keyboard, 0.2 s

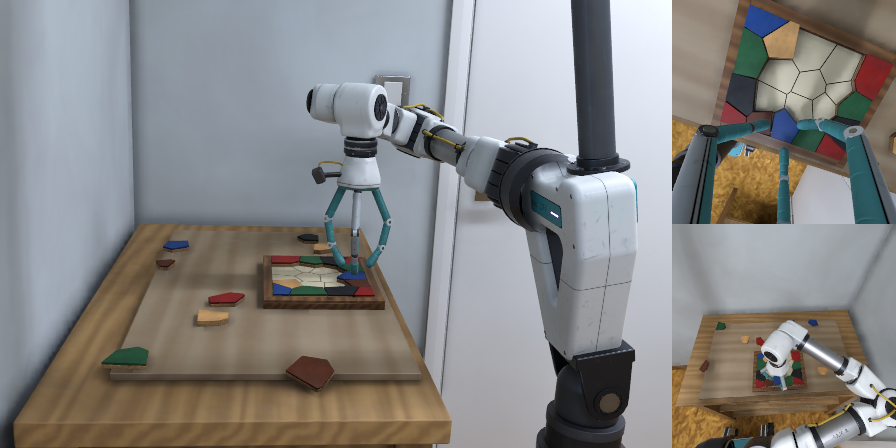R 54 418 1325, 1 100 0, 8 0 100, 47, tips 0 -31 199, 25 15 199, -25 14 199. Base. Camera 476, 1 25 97, 100 -4 0

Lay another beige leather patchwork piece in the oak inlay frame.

> a19 r9 s16 e5 z4 thumb 0 -7 2 index 9 5 2 middle -8 5 2
